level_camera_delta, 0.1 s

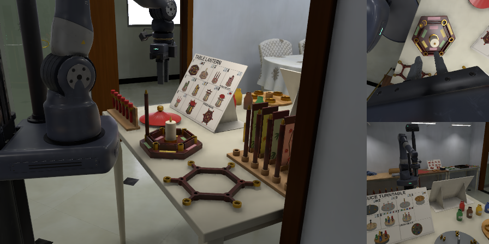R -65 227 1083, -1 100 0, 32 0 95, 30. Base. Camera 483, 0 33 94, 100 -1 0

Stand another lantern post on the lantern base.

R548497480500500499503 B500500500
